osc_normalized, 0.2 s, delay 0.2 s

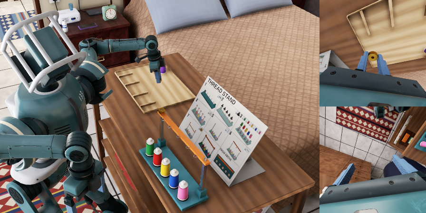R 415 -290 368, 0 0 -100, 0 100 0, 110. L 115 660 144, 15 7 -99, -38 92 1, 27. Base. Camera 924 -804 1220, -39 70 -60, 88 48 0

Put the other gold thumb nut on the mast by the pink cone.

[0.000, 0.000, 0.000, 0.000, 0.000, 0.000, -1.00, 0.202, -0.215, 0.071, 0.006, 0.000, -0.020, 1.00, 0.000, 0.000, 0.000]
